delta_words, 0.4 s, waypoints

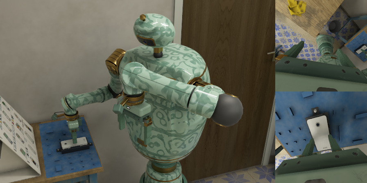R -333 1015 1467, 0 100 0, -31 0 95, 47. L -16 638 952, 0 100 0, -69 0 72, 110. Base. Camera 1074, 0 45 89, 100 1 0

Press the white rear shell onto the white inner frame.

R right 13 up 55 away 4 tipaway 0 open 13 L right 0 B500500500
